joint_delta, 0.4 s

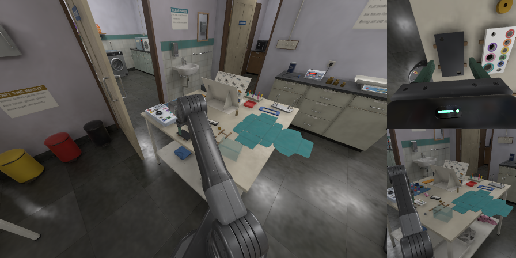R joints -56 65 42 0 73 -25, 509 541 54, 0 0 -100, 98 -17 0, 80. Torso joints 443. Base. Head 34 38. Camera -97 51 677, 65 44 -62, 56 -83 0

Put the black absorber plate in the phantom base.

R500522510500468500500 B500500500
